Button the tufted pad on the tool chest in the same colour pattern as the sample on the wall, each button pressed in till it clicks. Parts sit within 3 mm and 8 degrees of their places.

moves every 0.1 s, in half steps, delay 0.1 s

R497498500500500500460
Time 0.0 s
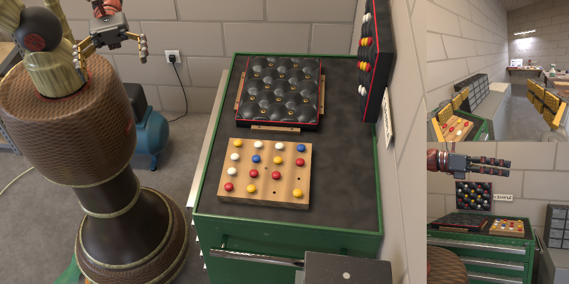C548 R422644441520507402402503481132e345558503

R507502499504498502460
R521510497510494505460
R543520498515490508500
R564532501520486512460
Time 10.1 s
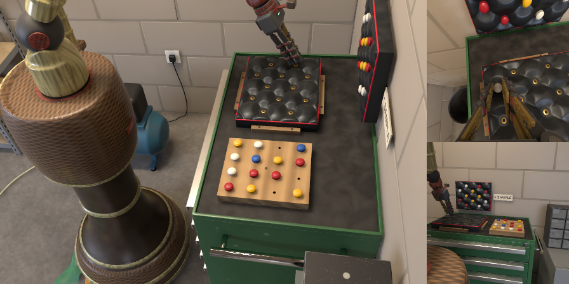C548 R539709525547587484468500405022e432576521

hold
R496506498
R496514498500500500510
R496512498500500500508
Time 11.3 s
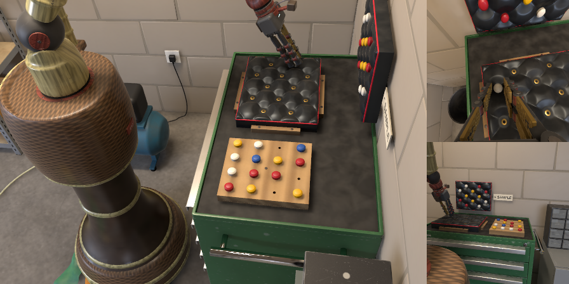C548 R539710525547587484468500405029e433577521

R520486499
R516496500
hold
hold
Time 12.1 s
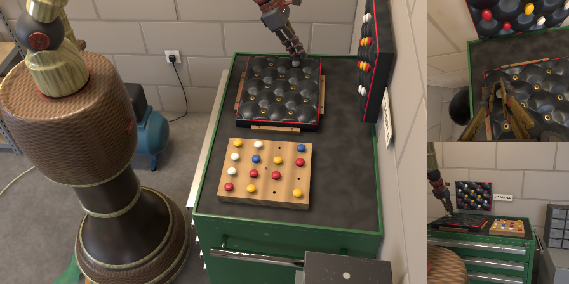C548 R542707525547587484468499405014e434577521

hold
hold
hold
hold
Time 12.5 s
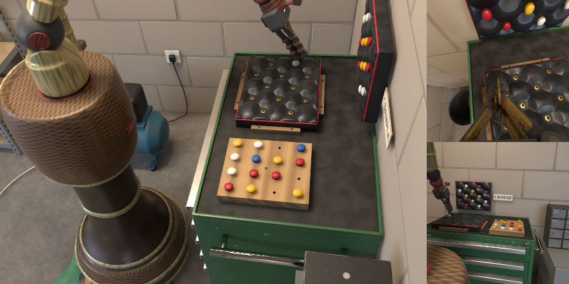C548 R543707525547587484468499405000e434577521

R496498498
R496506498
R497514497
R499522498
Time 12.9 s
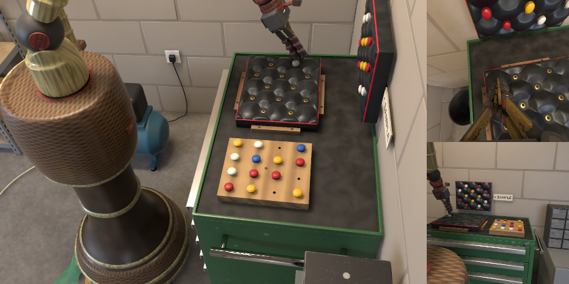C548 R542709525547587484468499405000e434577521

R500524500
R500532500
R502540499
R502540499
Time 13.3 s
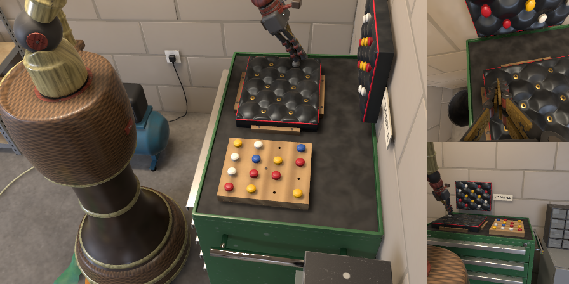C548 R543710525548586483468499405000e436579521

hold
R502540499503500500500
hold
hold
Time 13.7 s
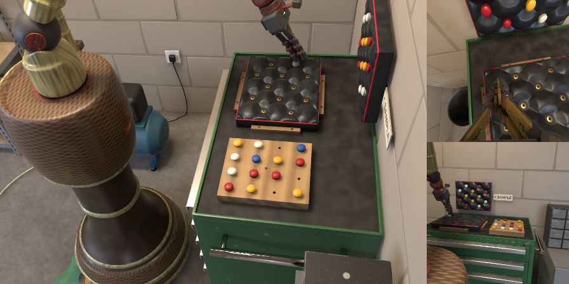C548 R543710525548586483468499405000e436580521

R499508498
R496480493501500502536
R493468470502504499500
R486462441502508496500
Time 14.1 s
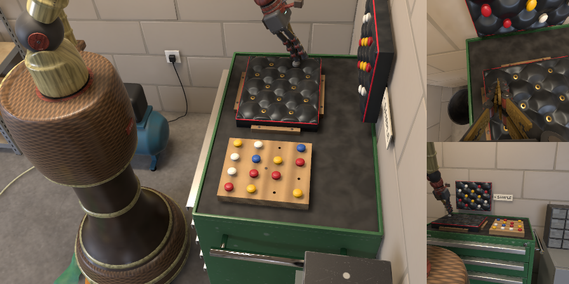C548 R544708523546587483467499406000e434577520

R477468412500512497500
R481474398502516499500
R486486394500516500500
R489494394500516500500
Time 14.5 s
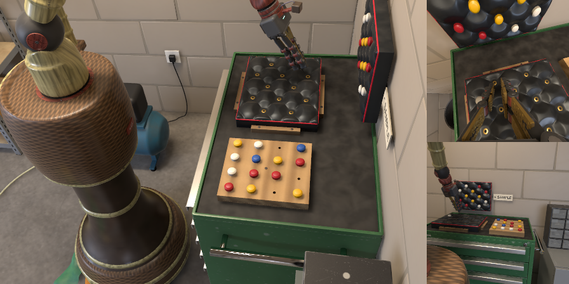C548 R540703506546587480459500409020e431573513

R487498395500516500500
R486496394500516500500
R484494392498516501500
R484494392497516500500
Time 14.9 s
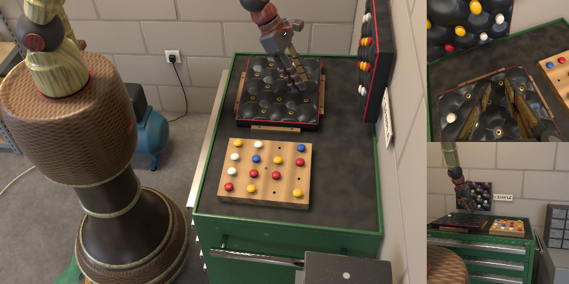C548 R537703484543587475449501414036e430572504

R484496392499516498500
R486498394500516500500
R487500393500518500500
R486504394497516500500
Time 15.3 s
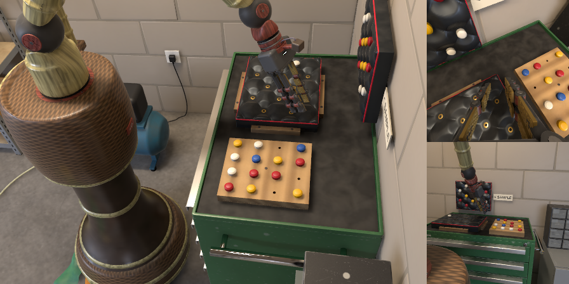C548 R534703462540587471440500420036e430572495

R486506394499516498500
R484510395500516500500
R484512398500516500500
R488510405497516500500
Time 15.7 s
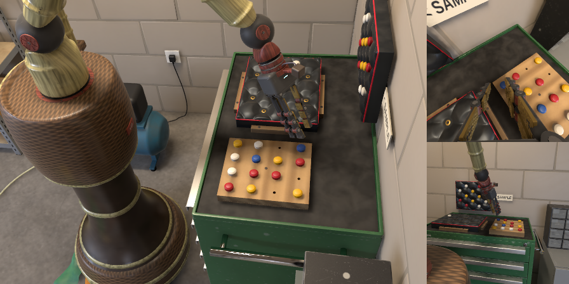C548 R531705440536587466431500428036e431574485

R489508425497514500500
R491504447499510498500
R494500474
hold
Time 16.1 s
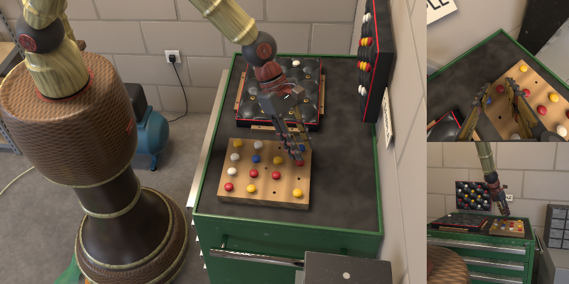C548 R530708426533587463425501434036e433578478

R497496503498500501500
hold
hold
hold
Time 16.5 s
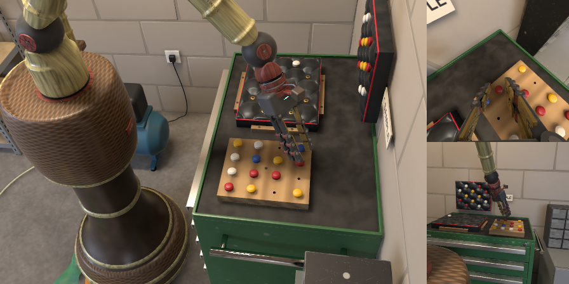C548 R530708425533587463425500434036e433578478

hold
R496510498
R494524500
R494532500
R498526501
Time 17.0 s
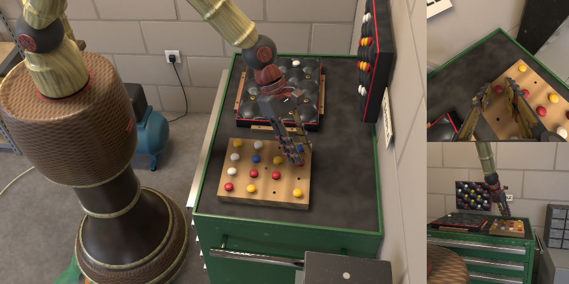C548 R529710425532587463425500434036e434580477

R498518501
R496510501
hold
R496502501500502500500
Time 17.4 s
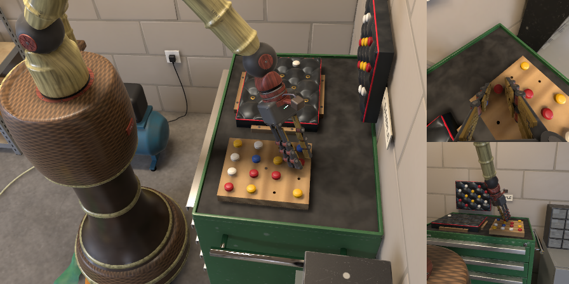C548 R529715425533587462425500434036e435582477

hold
R496502501500500500464
hold
hold
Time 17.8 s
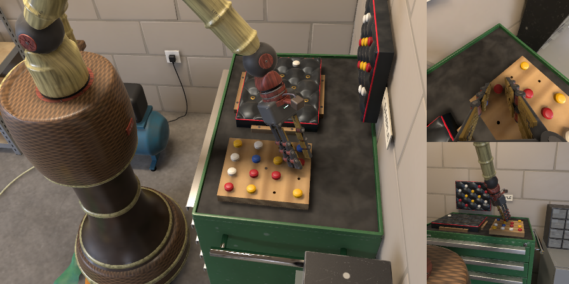C548 R529715425533587462425500434036e436582477

hold
hold
hold
hold
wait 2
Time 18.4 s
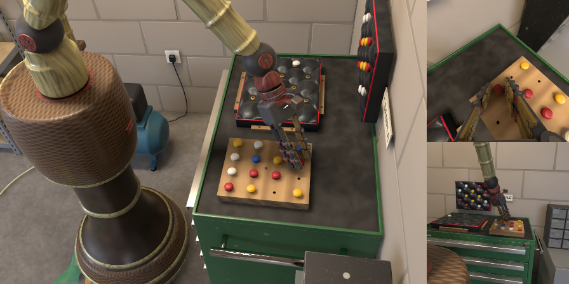C548 R529715425533586462425499434032e436582477

hold
hold
hold
hold
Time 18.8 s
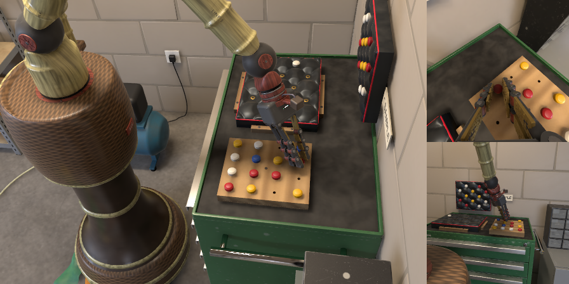C548 R529715425533586462425499434022e436582477

R497488503
R497474503
R497456500
R495448504
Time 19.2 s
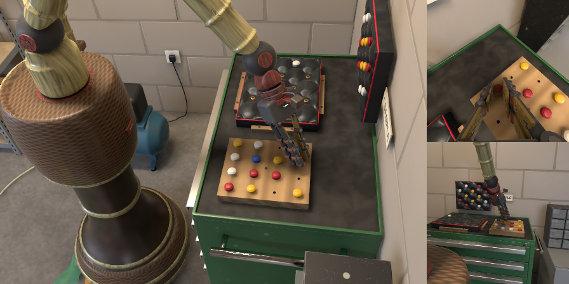C548 R529712425533587462425500434022e434580477

R495450525502496499500
R491460555500492500500
R489472583500488500500
R489478601500486500500
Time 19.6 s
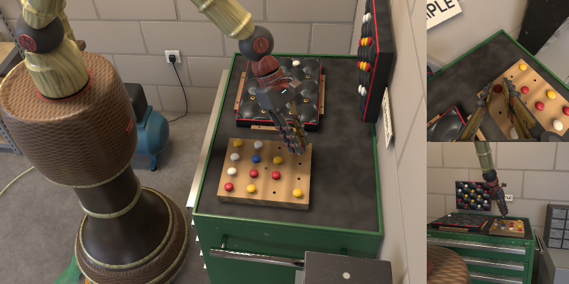C548 R529704430534586463427500432022e430575481

R486488610500484500500
R486494610500482500500
R486498610501482502500
R487498608501484502500
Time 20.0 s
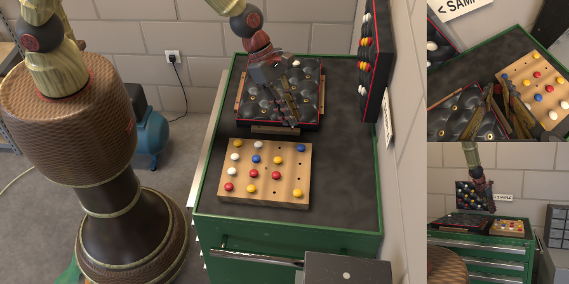C548 R527701453538586467435500424022e426569491

R484500608501484502500
R484498608502484499500
R484498608502484499500
R484498608503484500500
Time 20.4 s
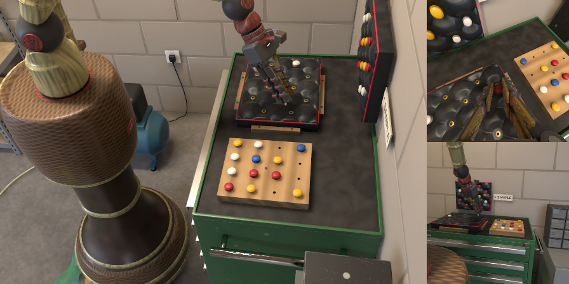C548 R525701476542586471444500417022e422567500

R484498608501482502500
R484498608501482502500
R484500608503484500500
R486500607503484500500
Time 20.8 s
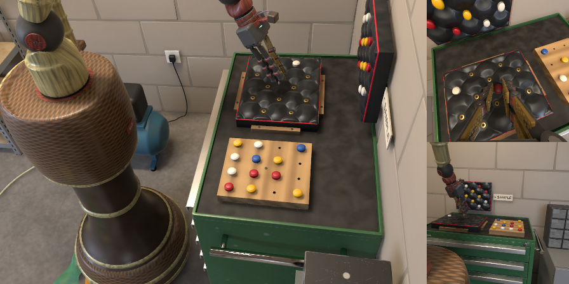C548 R522701499544586477454499411022e420566509

R485504602500482500500
R487508595500484500500
R488510576503486500500
R490508553503490500500
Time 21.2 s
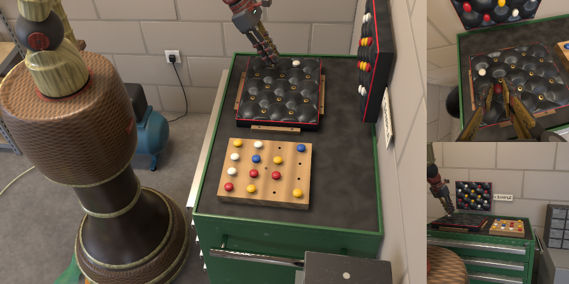C548 R520703521547586482465499406022e418566518

R494504524502494499500
R497498505
hold
hold
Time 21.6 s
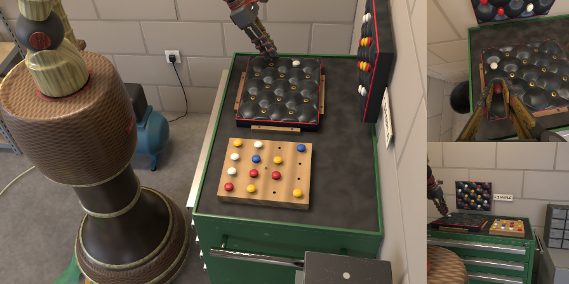C548 R519704528548586485470500405022e418567521

R498506501
R500514503501498502500
R498516501
R499510498500500500500
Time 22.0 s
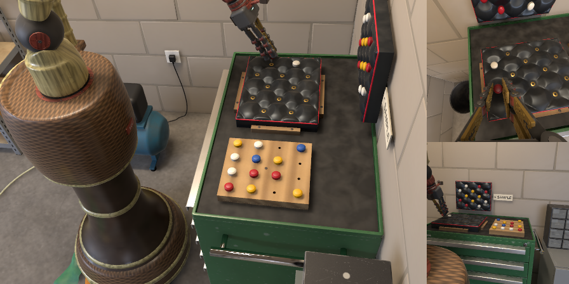C548 R519706529547587485470500405022e419568521

R495508497
R495508497
R496506498
hold
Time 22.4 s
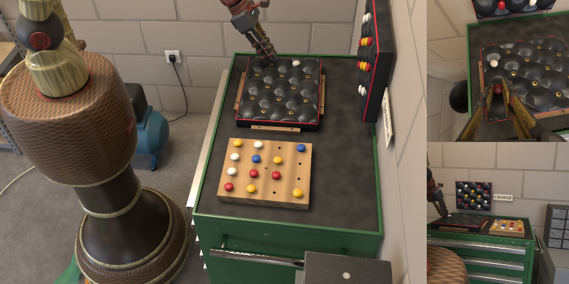C548 R519709529547587485470500405022e420570521

hold
hold
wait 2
R497506497
R499516498500500500510
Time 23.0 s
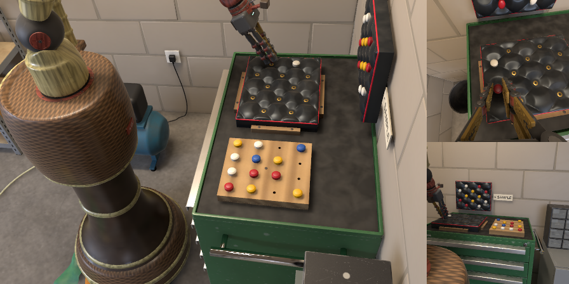C548 R519709529547587485470500405022e421570521

R497514500500500500508
R497502500
hold
hold
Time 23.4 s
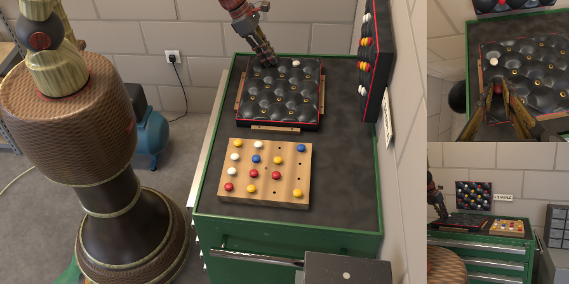C548 R520712529547587485470500405022e422572522

hold
R497494497
R500480497
R504466499502500499484
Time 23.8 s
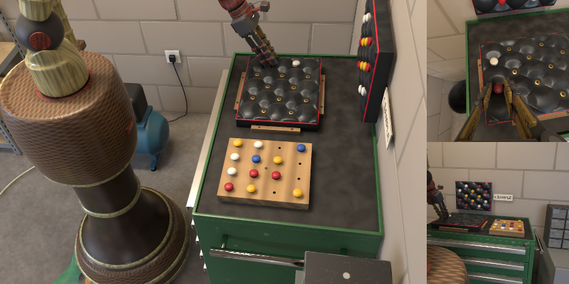C548 R519712529547587485470500405030e422572522

R511470501
R516486500500500500500
R514496501
hold
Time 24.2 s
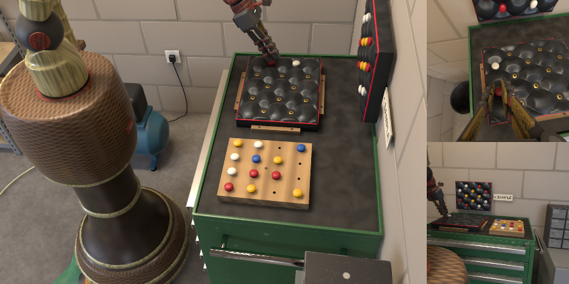C548 R522707529548587485470500405014e421570521

hold
R495496497500500500486
hold
hold
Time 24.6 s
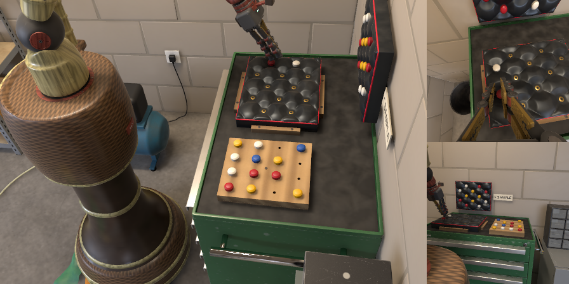C548 R523707529547587485470500405014e422570522

hold
R497496500
hold
R496498498
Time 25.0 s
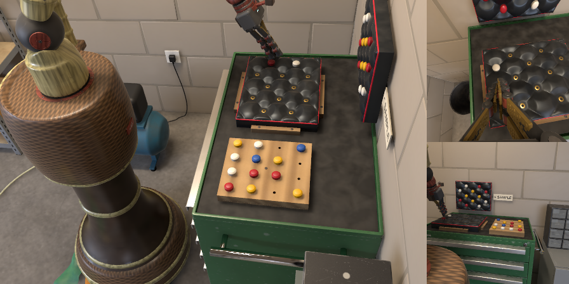C548 R523707529547587485470500405000e422570522

R496506498
R497514497
R499520498
R502522499
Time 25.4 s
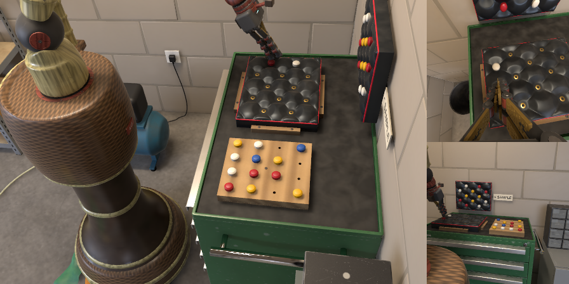C548 R523709529547587485470500405000e423571522

R499530498
R502536499
R502538499
hold
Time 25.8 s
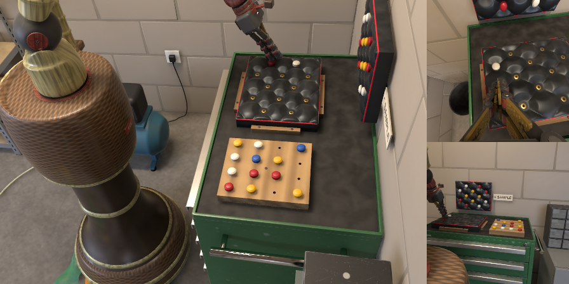C548 R523710529548587485470500405000e425573522

R502536499
hold
R502532499
R499506498
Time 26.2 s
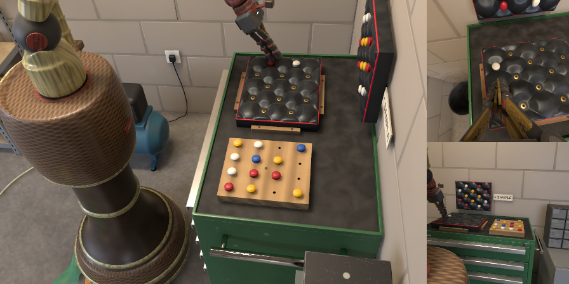C548 R523710529547587484470499405000e425573523

R498480494502500499536
R491468471503504497500
R483462441502510496500
R471468414500514497500
